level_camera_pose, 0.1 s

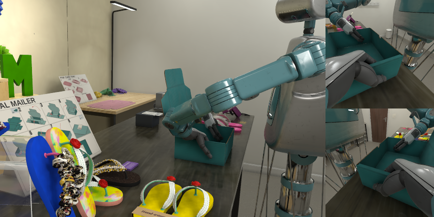R 308 395 1383, 62 78 -12, -28 7 -96, 4, tips 17 38 123, 16 57 124, 4 57 123. L 211 398 1120, 54 77 -33, -43 -8 -90, 3, tips 15 -38 124, 20 -56 126, 4 -56 124. Base. Camera 1337, 1 19 98, 100 -4 0
R577599596562578488472507404004t500500500i500500500m500500500 L553600530554577467457492410003t500500500i500500500m500500500 B500500500

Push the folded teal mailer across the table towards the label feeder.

R577599596562578488471507404000t500499500i500501500m500501500 L553600530554577467457492410000t501500500i501500500m501500500
